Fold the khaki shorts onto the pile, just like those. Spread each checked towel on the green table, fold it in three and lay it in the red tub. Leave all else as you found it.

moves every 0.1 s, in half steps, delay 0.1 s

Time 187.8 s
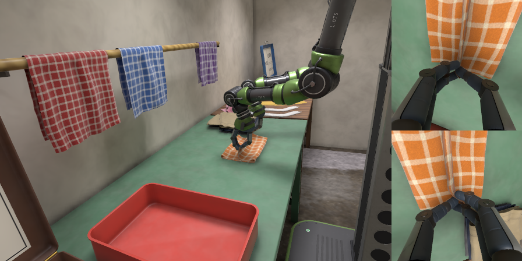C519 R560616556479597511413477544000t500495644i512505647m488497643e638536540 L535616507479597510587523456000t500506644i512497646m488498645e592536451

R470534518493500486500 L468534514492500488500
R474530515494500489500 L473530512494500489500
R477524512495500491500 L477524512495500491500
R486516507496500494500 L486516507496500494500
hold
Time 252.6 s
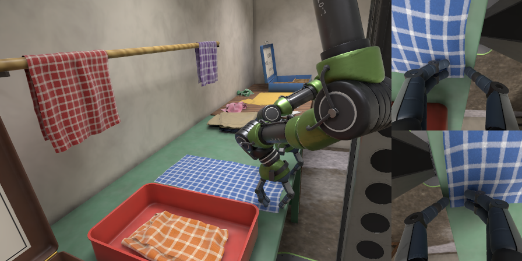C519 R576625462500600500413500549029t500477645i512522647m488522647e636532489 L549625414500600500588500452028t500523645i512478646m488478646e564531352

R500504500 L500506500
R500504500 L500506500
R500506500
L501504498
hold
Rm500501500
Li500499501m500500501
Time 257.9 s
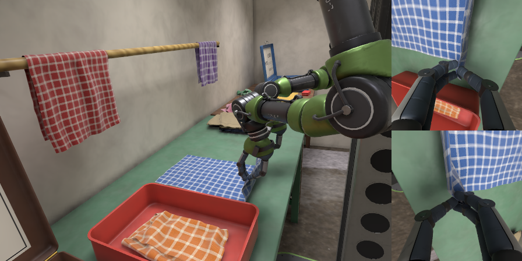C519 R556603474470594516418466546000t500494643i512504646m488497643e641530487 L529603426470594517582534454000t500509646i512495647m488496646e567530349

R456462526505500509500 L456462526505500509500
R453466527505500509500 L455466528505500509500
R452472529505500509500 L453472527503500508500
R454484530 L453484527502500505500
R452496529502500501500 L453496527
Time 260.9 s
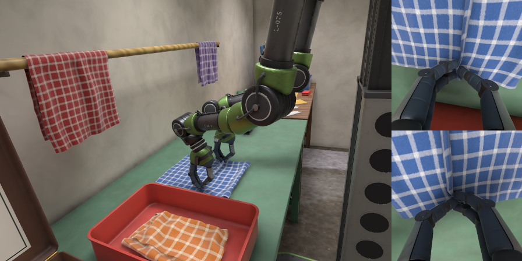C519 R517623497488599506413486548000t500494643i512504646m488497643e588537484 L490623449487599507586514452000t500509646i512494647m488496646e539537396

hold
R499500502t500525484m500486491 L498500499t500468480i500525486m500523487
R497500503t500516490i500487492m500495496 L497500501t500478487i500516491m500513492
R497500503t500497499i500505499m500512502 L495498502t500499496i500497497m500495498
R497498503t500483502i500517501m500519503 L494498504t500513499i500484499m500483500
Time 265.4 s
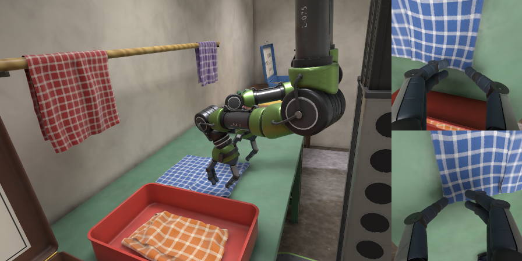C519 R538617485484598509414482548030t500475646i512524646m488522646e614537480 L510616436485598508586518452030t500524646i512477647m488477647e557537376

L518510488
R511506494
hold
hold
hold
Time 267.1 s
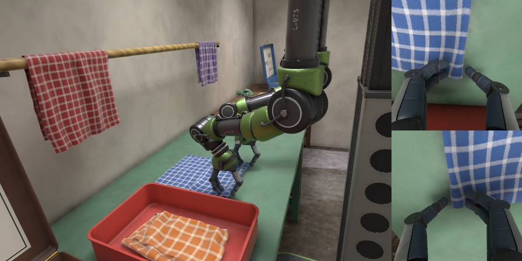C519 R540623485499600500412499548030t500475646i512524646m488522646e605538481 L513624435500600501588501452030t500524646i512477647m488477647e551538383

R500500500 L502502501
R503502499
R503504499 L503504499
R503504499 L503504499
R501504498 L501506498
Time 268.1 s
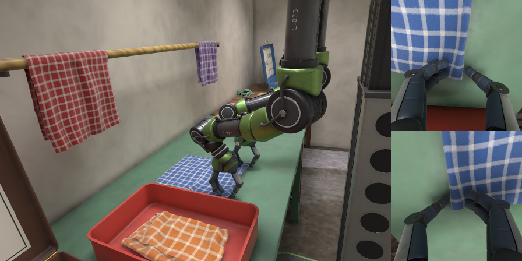C519 R540625485499600501412499548030t500475646i512524646m488522646e604538481 L513625435500600501588501452030t500524646i512477647m488477646e551538383

hold
hold
Rt500505500i500496500m500497500 Lt500496500i500505500m500504500
R497500501m500496500 L497500501t500495500i500506500
R495498502t500505500i500496500m500496500 L495500502t500495500i500506500m500504500
R494498504t500505500i500496500m500496500 L495500502t500495500i500506500m500504501
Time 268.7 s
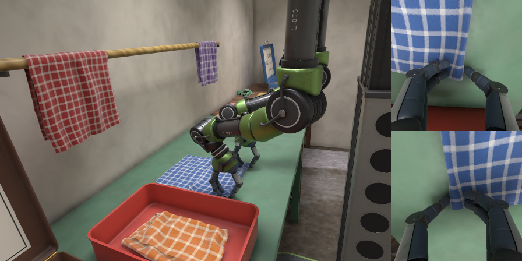C519 R539625485499600501412499548024t500480646i512521646m488520646e604538481 L512625436500600501588501452023t500521646i512481647m488480646e550538384

R492500503t500505500i500496500m500496500 L494502504t500495500i500506500m500504501
R491502505t500505500i500496500m500496500 L492502503t500494500i500506500m500505500
R491502505t500506500i500496500m500496500 L492504503t500494500i500506500m500506500
R491504505t500506499i500496500m500496500 L492504503t500494500i500506500m500506500
R493504506t500506499i500496500m500496500 L492504503t500494499i500506499m500505500
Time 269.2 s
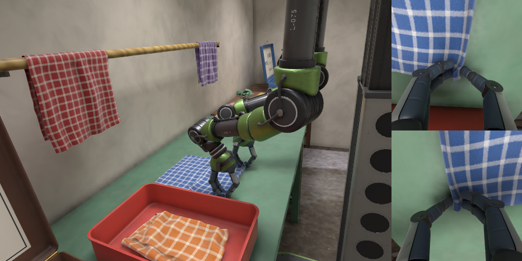C519 R538625486499600501412499548011t500486646i512515646m488514646e602538481 L511625437500600501588501452009t500514646i512489647m488487647e549538385

R493504506t500506500i500496501m500497501 L492504503t500493499i500506499m500505500
R494502504i500496500m500497501 L492502503t500494499i500506499m500505500
R495502502t500505500i500496500m500497501 L495502502t500499499i500505500m500504500
Rt500506500i500496501m500497501 L497504501i500505500m500505500
Rt500507499i500496500m500496500 Li500506500m500505500
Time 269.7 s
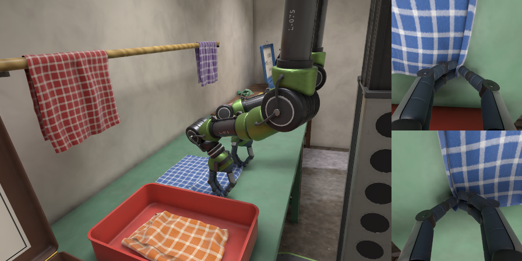C519 R536625487499600501412499548000t500492646i512509647m488508646e600538481 L509625438500600501588501452002t500513647i512495647m488493647e548538386

Rt500502499i500494500m500495500 Lt500497499m500505500
Ri500493499m500494500 Lt500497499i500502499m500506500
R500504500i500493499m500499499 L503504497t500491497i500507497m500505498
Rt500511495i500494497m500495497 Lt500479490i500515492m500514493
Rt500523488i500486492m500487493 Lt500469482i500523487m500521487
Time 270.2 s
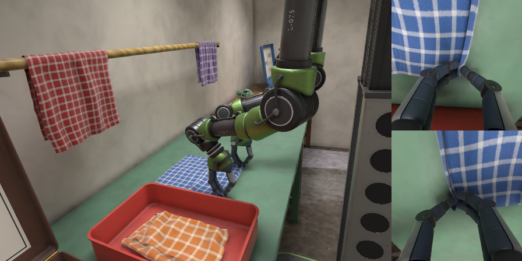C519 R536625487499600501412499548000t500490647i512506648m488507647e600538481 L509625438499600501588501452000t500514647i512497647m488496647e548538386

Rt500532480i500478487m500478488 Lt500467480i500525485m500523486
Rt500534478i500476486m500476487
hold
hold
R499494502502500505500 L498496499502500505500
R494486504505500509500 L495488502504500511500
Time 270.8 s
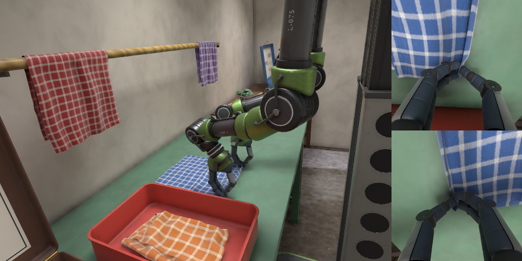C519 R536625487498600501412498548000t500493646i512505646m488507646e601538481 L509625438499600501588501452000t500513646i512499646m488497646e548538386

R490478507507500514500 L489478504508500517500
R488472508510500517500 L488472508509500519500
R486468507511500520500 L486468507511500520500t500471482m500520488
R483466508513500521500 L484466511512500523500
R481464509511500520500 L482464512512500523500
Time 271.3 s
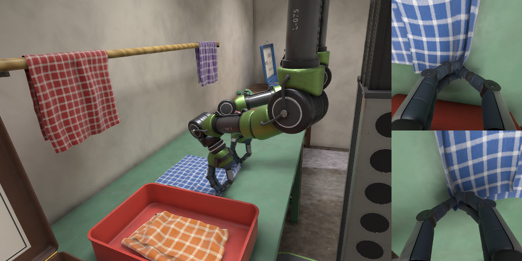C519 R533620489487599507413486547000t500493646i512505646m488507646e606538480 L506620439487599507587515453000t500510645i512499646m488499645e552538381

R480462511511500520500 L479464513511500520500
R476462514509500519500 L476462514510500517500
R476460515510500517500 L475460513508500517500
R471458516508500517500 L473458516508500517500
R471458516509500515500 L471458516508500517500
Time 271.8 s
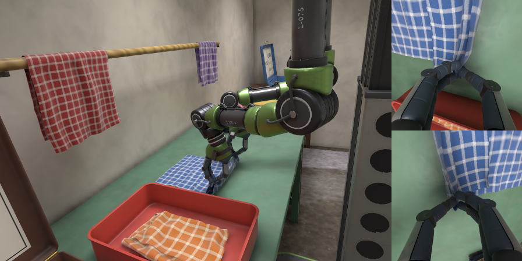C519 R528613492475596513416472546000t500493646i512505646m488507646e611538480 L501613442475596513584528454000t500510645i512499646m488499645e555538378

R469458517509500515500 L470458518510500517500
R468458519511500516500 L468458519510500517500
R465458520509500515500 L465458520509500515500
R462460521509500515500 L462458521507500514500
R460460522508500512500 L459458523506500511500
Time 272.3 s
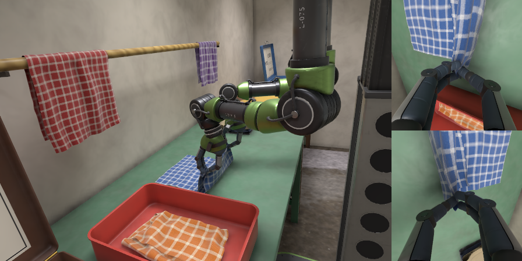C519 R521604495466592519419461544000t500493646i512505646m488507646e610538480 L494604446465592519581540456000t500510645i512499646m488499645e555538378

R456460524506500511500 L458460525506500511500
R454460525504500511500 L455460528505500509500
R451464526505500509500 L453464527505500509500
R451472526505500509500 L451472526503500508500
R451482526m500476487 L451482526504500506500
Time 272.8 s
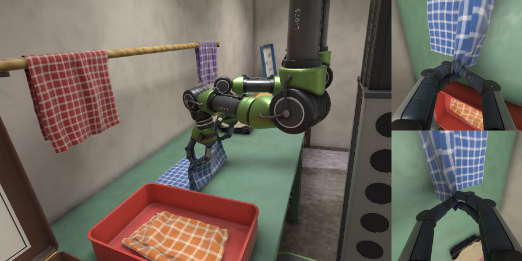C519 R511597501460589522422454542000t500493646i512505646m488507646e605538481 L484597452459589522578546457000t500510645i512499646m488499645e551538383

R451496526502502501500 L450496528501500503500
R448506527497502497500 L449506530499500497500
R448518527496500494500 L448518529496500494500
R448526529495500491500 L448526527495500491500
R450532528495500491500 L451530526495500491500
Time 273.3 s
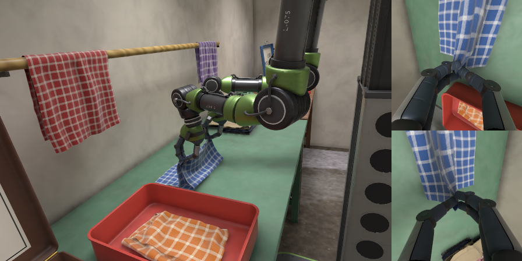C519 R501599506461590521421456543000t500493646i512505646m488507646e593537483 L474599457461590521579545457000t500510645i512499646m488499645e543537392

R454532525495500491500 L456532526495500491500
R457534523495500491500 L459534523495500491500
R460534522495500491500 L462534522495500491500
R462536521495500491500 L462536521495500491500
R466538518495500491500 L465538520495500491500
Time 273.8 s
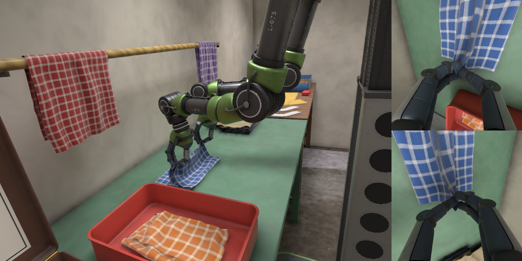C519 R492606511467593518419463545000t500493646i512505646m488507646e579535487 L465606462466593518581538456000t500510645i512499646m488499645e532535401

R469540517497500492500 L468540519495500491500
R470540518496500494500 L469538517497500492500
R473538516496500494500 L471538516496500494500
R474536515496500494500 L474536515496500494500
R475532513496500494500 L476534514496500494500
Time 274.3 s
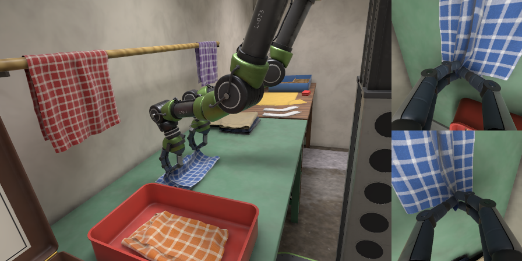C519 R485614514472595515417468546000t500493646i512505646m488507646e566530491 L459614466472595515583532455000t500510645i512499646m488499645e522530410

R476532514 L476532514
R479530513497500497500 L477530512497500497500
R480528511497500497500 L480528511499500497500
R483526510 L483526510499500497500
R486522507499500497500 L486522507499500497500
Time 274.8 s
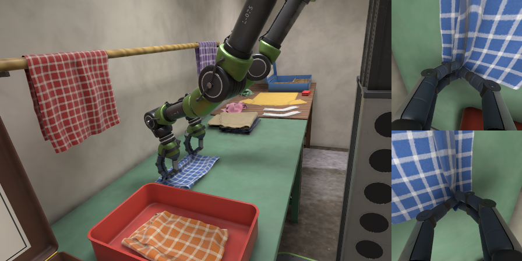C519 R481621517475596513416472546000t500493646i512505646m488507646e554523495 L454621468474596513584529454000t500510645i512499646m488499645e512523418

R493514506 L491514505
hold
hold
R503498499
hold
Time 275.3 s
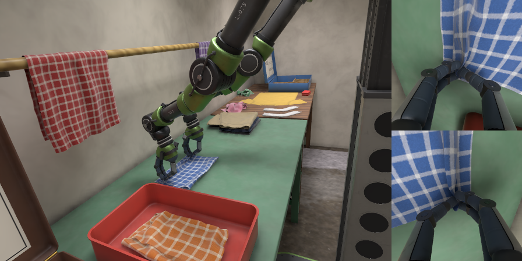C519 R480623518476596513416472546000t500493646i512505646m488507646e550520497 L453623469475596513584528454000t500510645i512499646m488499645e508520421

hold
hold
hold
L503498497
R505496498
hold
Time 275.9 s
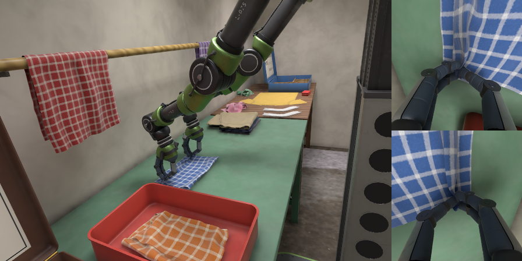C519 R479623518476596513416472546000t500493646i512505646m488507646e550520497 L453623469475596513584528454000t500510645i512499646m488499645e508520421

L503496497
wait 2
L503498499
hold
R500498500
R497498501 L500498500
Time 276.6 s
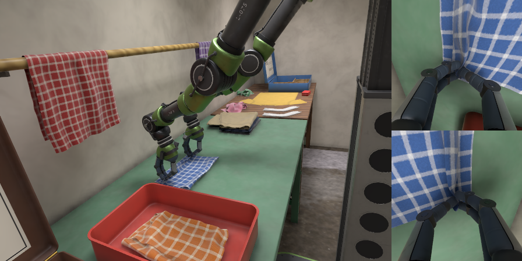C519 R480623518476596513416472546000t500493646i512505646m488507646e550521497 L453623469475596513584528454000t500510645i512499646m488499645e509520421

R494496504501500503500 L499498502502500501500
R491496505 L497498503503500503500
R491496505503498503500 L496498505503498503500
R491496505503498503500 L497498503503498503500
L498496504
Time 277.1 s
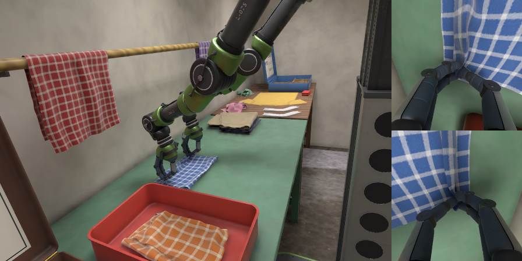C519 R478623519474596514416471545000t500493646i512505646m488507646e549519497 L452623470474596514584529455000t500510645i512499646m488499645e508520421

hold
R500498500
hold
hold
hold
